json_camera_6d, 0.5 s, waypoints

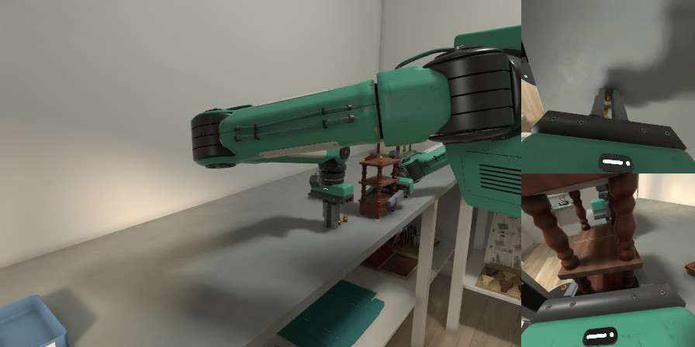R 363 80 1032, -72 42 -56, -66 -16 73, 72. L 197 141 935, 3 97 23, -66 -15 74, 13. Base. Camera 371, -3 -97 -23
{"right": {"position": [0.363, 0.080, 1.032], "rotation": [-0.223, -0.892, -0.392, -0.662, -0.157, 0.733], "gripper": 0.072}, "left": {"position": [0.197, 0.141, 0.935], "rotation": [-0.753, 0.172, -0.635, -0.658, -0.153, 0.738], "gripper": 0.013}, "base": [0.000, 0.000, 0.000]}

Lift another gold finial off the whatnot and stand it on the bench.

{"right": {"position": [0.363, 0.084, 1.032], "rotation": [-0.219, -0.895, -0.388, -0.661, -0.156, 0.734], "gripper": 0.062}, "left": {"position": [0.197, 0.134, 0.934], "rotation": [-0.753, 0.172, -0.636, -0.658, -0.151, 0.738], "gripper": 0.026}, "base": [0.000, 0.000, 0.000]}
